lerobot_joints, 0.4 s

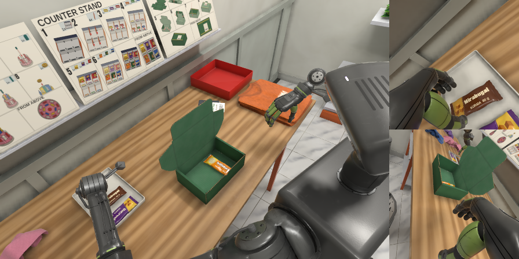R joints 81 84 -82 112 121 -60 -53, 386 -292 143, 4 10 -99, 32 94 10, 80, tips 15 -1 124, 21 94 125, 4 94 125, -13 95 122, -28 96 107. L joints 41 56 -28 82 47 -69 25, 567 468 69, 0 0 -100, -96 -27 0, 60, tips 15 -9 124, 21 -84 125, 4 -84 125, -12 -85 121, -27 -86 109. Torso joints 379. Base. Camera -14 388 816, 61 -38 -70, -57 -82 -6
{"right_j1.pos": 80.8, "right_j2.pos": 84.4, "right_j3.pos": -82.1, "right_j4.pos": 112.2, "right_j5.pos": 121.5, "right_j6.pos": -59.5, "right_j7.pos": -52.9, "right_grip.pos": 83, "right_thumb_x.pos": 15.4, "right_thumb_y.pos": -0.9, "right_thumb_z.pos": 124.1, "right_index_x.pos": 21.2, "right_index_y.pos": 94.4, "right_index_z.pos": 125.2, "right_middle_x.pos": 4.0, "right_middle_y.pos": 94.1, "right_middle_z.pos": 125.3, "right_ring_x.pos": -12.8, "right_ring_y.pos": 94.9, "right_ring_z.pos": 121.7, "right_little_x.pos": -28.1, "right_little_y.pos": 95.7, "right_little_z.pos": 106.8, "left_j1.pos": 40.7, "left_j2.pos": 56.4, "left_j3.pos": -27.8, "left_j4.pos": 82.0, "left_j5.pos": 47.0, "left_j6.pos": -68.5, "left_j7.pos": 24.9, "left_grip.pos": 63, "left_thumb_x.pos": 15.0, "left_thumb_y.pos": -8.8, "left_thumb_z.pos": 124.2, "left_index_x.pos": 20.6, "left_index_y.pos": -84.4, "left_index_z.pos": 125.4, "left_middle_x.pos": 3.9, "left_middle_y.pos": -84.0, "left_middle_z.pos": 124.8, "left_ring_x.pos": -12.2, "left_ring_y.pos": -84.9, "left_ring_z.pos": 121.4, "left_little_x.pos": -26.9, "left_little_y.pos": -86.4, "left_little_z.pos": 109.0, "t1.pos": 378.7, "forward.pos": 0.0, "left.pos": 0.0, "turn_left.pos": 0.0}

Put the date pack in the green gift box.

{"right_j1.pos": 80.8, "right_j2.pos": 84.4, "right_j3.pos": -82.1, "right_j4.pos": 112.3, "right_j5.pos": 121.5, "right_j6.pos": -59.5, "right_j7.pos": -52.9, "right_grip.pos": 83, "right_thumb_x.pos": 15.6, "right_thumb_y.pos": -0.5, "right_thumb_z.pos": 124.5, "right_index_x.pos": 21.2, "right_index_y.pos": 94.3, "right_index_z.pos": 125.2, "right_middle_x.pos": 4.0, "right_middle_y.pos": 93.4, "right_middle_z.pos": 125.6, "right_ring_x.pos": -12.7, "right_ring_y.pos": 94.0, "right_ring_z.pos": 121.4, "right_little_x.pos": -28.1, "right_little_y.pos": 95.7, "right_little_z.pos": 106.8, "left_j1.pos": 35.9, "left_j2.pos": 54.1, "left_j3.pos": -28.6, "left_j4.pos": 80.1, "left_j5.pos": 44.0, "left_j6.pos": -62.7, "left_j7.pos": 26.4, "left_grip.pos": 63, "left_thumb_x.pos": 15.1, "left_thumb_y.pos": -8.8, "left_thumb_z.pos": 124.2, "left_index_x.pos": 20.7, "left_index_y.pos": -84.8, "left_index_z.pos": 124.7, "left_middle_x.pos": 3.9, "left_middle_y.pos": -84.2, "left_middle_z.pos": 124.8, "left_ring_x.pos": -12.2, "left_ring_y.pos": -85.1, "left_ring_z.pos": 121.4, "left_little_x.pos": -26.9, "left_little_y.pos": -86.5, "left_little_z.pos": 109.0, "t1.pos": 378.7, "forward.pos": 0.0, "left.pos": 0.0, "turn_left.pos": 0.0}
